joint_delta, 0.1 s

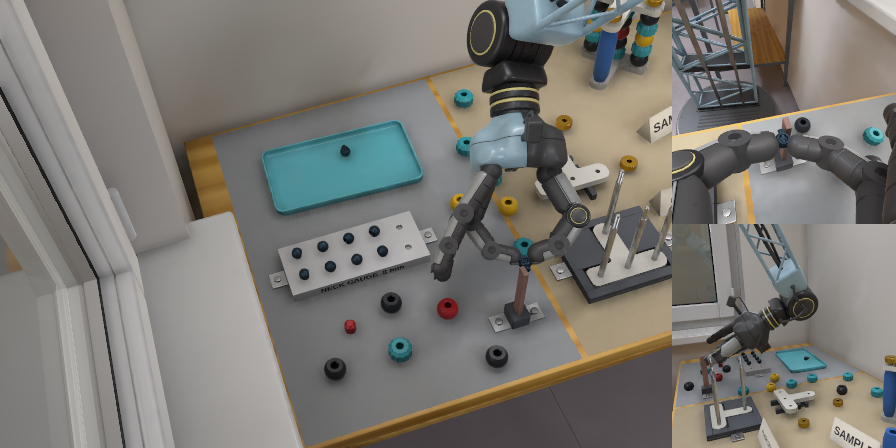R joints 8 53 27 98 6 86 -62, 503 189 880, -84 18 -51, 20 98 1, 7, tips 0 -17 159, 30 101 174, 0 13 161, -30 95 177. Torso joints 448. Base. Camera -47 462 1715, 62 -6 -78, -19 -98 -8

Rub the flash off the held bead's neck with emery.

R496500498504498491504493t500510494i500500500m500484491r500500499 B500500500
